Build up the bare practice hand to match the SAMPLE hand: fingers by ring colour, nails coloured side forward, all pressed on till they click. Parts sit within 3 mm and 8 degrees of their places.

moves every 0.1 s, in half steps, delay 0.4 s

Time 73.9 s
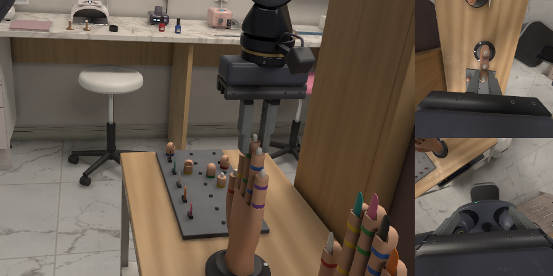C524 R452511343500600500484500401110e404473286 L524567400501600500404501474018e451487421

L497492499
hold
hold
L497498499
hold
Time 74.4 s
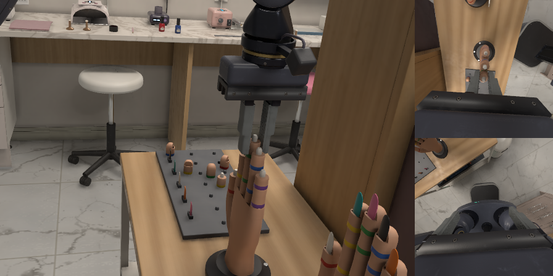C524 R453512343500600500484500401110e404474286 L524567400500600500404500474018e451487421

hold
hold
L497498499500500500510
L497498499500500500508
hold
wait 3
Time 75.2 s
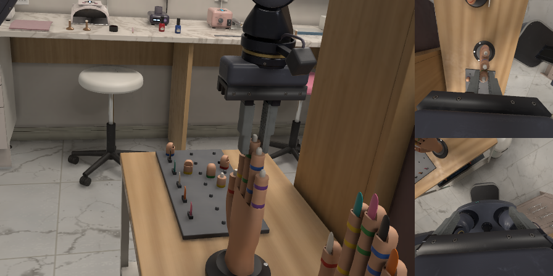C524 R452511343500600500484500401110e404473286 L524567400500600500404500474018e451487421

L498496501500500500505
L498476501
L497452503
L495464526
L493498554
L492530576
L492546582
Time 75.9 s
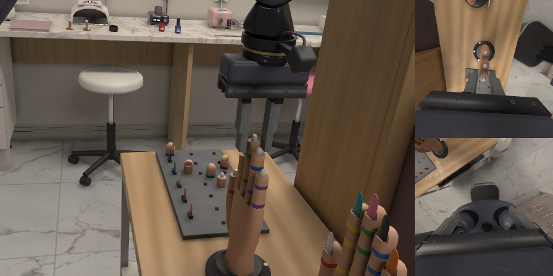C524 R452512343500600500484500401110e404473286 L524563400500600500404500474026e450486421

L489556585
L490558581
L490558581
L491558578
L492560580
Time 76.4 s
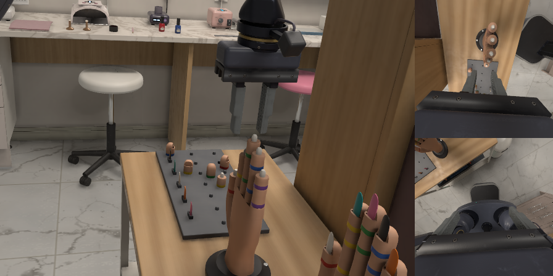C524 R452511343500600500484500401110e404473286 L523569420500600500404500474031e448487428

L492564580
L491564578
L491564578
L492560569
L492558563
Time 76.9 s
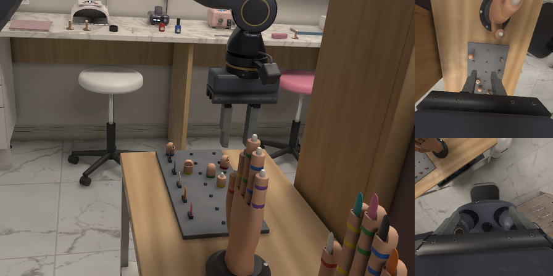C524 R452511343500600500484500401110e404473286 L521585440500600500404500474031e451492436

L494550545
L496538523
L496522508
L498506501
hold
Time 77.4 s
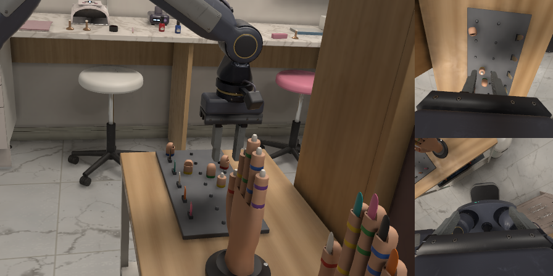C524 R452511344500600500484500401110e404473286 L519602459500600500404500474031e455501444

hold
L497514499
L498530501501500502500
L498534501
L499526498
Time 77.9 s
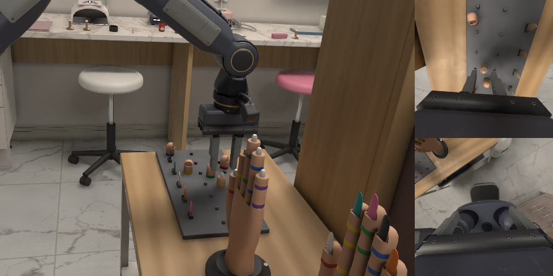C524 R452511343500600500484500401110e404473286 L519606461500600500404500474031e456503445

L497516499
L497506499
L497502499
hold
L497498499502500499469
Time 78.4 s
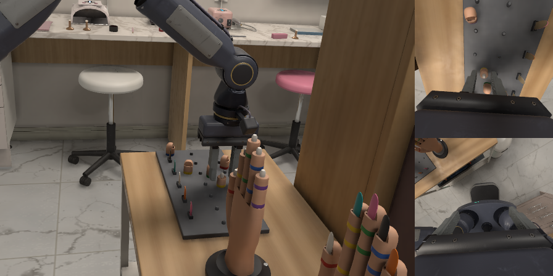C524 R452511343500600500484500401110e404473286 L519614461499600500404499474031e459507445

hold
hold
hold
hold
hold
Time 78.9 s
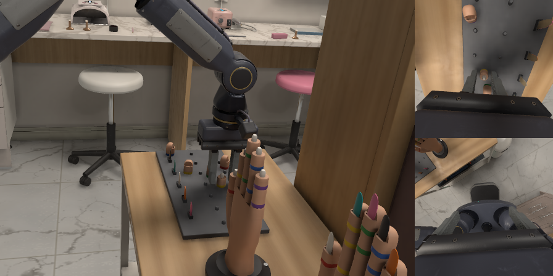C524 R452511343500600500484500401110e404473286 L519615462499600501404500474031e459507445

hold
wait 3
L500470489
L500442477
L500424455
L502420437
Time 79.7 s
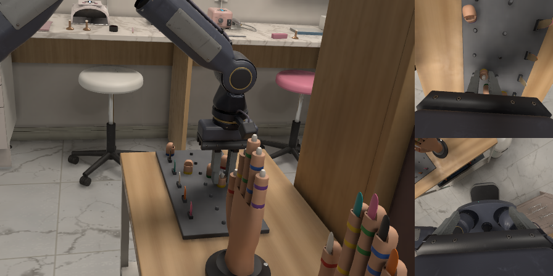C524 R452511343500600500484500401110e404473286 L519614462500600501404500474018e459507445

L503420428498500501500
L503424428
L503424428
L504424426
L504426426
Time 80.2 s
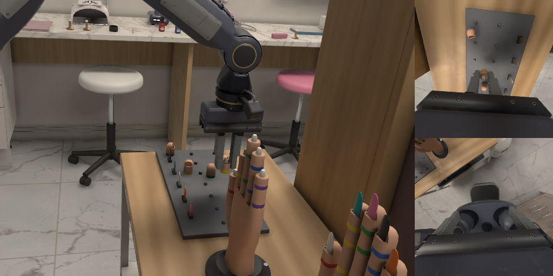C524 R452511343500600500484500401110e404473286 L520596449500600501404500474018e453496439

L503424424499500498500
L502426425
L502426425
L503428424
L503432424
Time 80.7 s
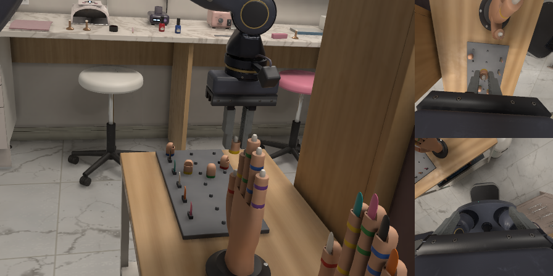C524 R452511343500600500484500401110e404473286 L521578431500600500404500474018e448488431

L502446433
L502468448
L501498470
L498524490
L498524501
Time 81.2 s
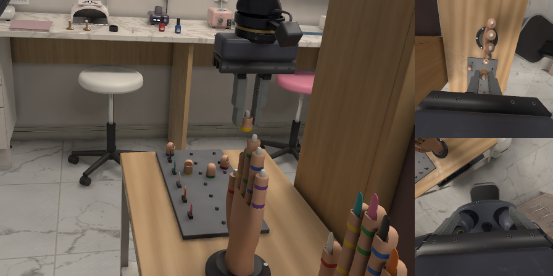C524 R452511343500600500484500401110e404473286 L522559411500600500404500474018e447485424

hold
hold
hold
L496510500
L496522500
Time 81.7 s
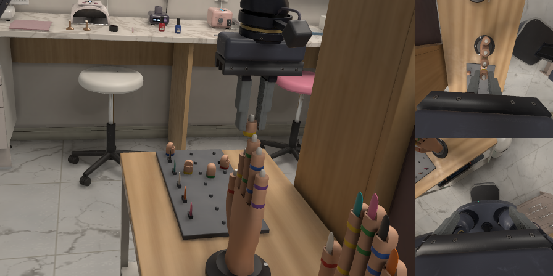C524 R452511343500600500484500401110e404473286 L523561406500600500404500474018e448485423

L496526500
L497520499
L498516501
L500514500
L497516499
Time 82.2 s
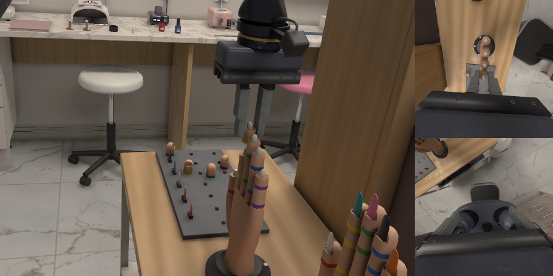C524 R452511343500600500484500401110e404473286 L523564406500600500404500474018e449486424

L497516499
L497518499
L497524499
L497524499
L497522499
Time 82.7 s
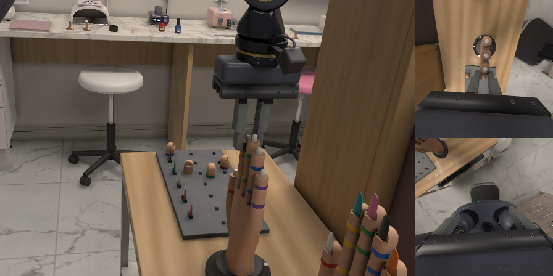C524 R452511343500600500484500401110e404473286 L523568406501600500404501473018e450486424

L497512499
L497502499
L497496499
L497492499
hold
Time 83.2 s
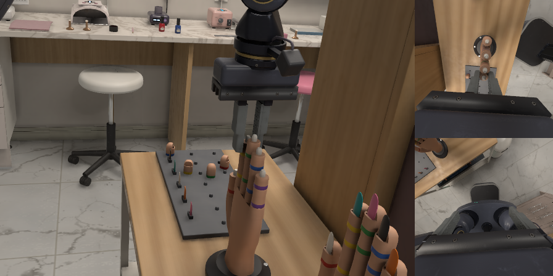C524 R452512343500600500484500401110e404473286 L523569406501600500404501474018e450487424

hold
L497498499
hold
hold
hold
L497498499500500500510
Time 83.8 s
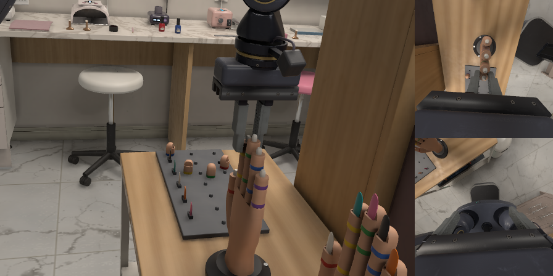C524 R452511343500600500484500401110e404473286 L523569406500600500404500474018e450487424

L497498499500500500508
hold
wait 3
L497488499500502500505
L498462501500504500500
L501448508500512500500
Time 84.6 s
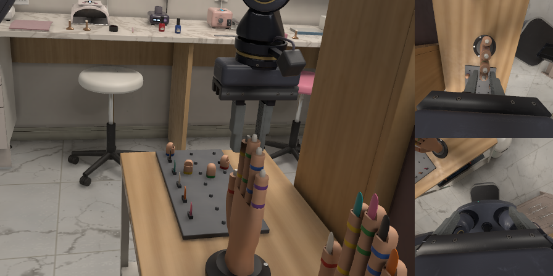C524 R452511343500600500484500401110e404473286 L523569406500600500404500474026e450487424

L505462526500524500500
L512492544500536500500
L518528559500548500500
L520554565500556500500
L520568565500558500500
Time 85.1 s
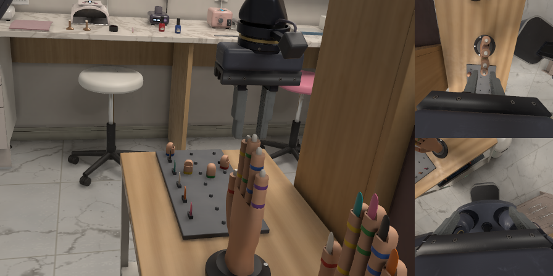C524 R452511343500600500484500401110e404473286 L523561407500600500402500481029e448486425

L518574559500558500500
L517578556502560499500
L515582550501560497500
L511584541499560498500
L509584535500558500500
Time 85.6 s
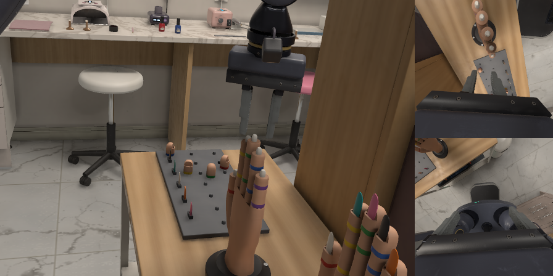C524 R452511343500600500484500401110e404473286 L529573424499600499404499528031e455494432

L508580527502554499500
L504568516501544497500
L500554506499528498500
L500536500500516500500
L499514498
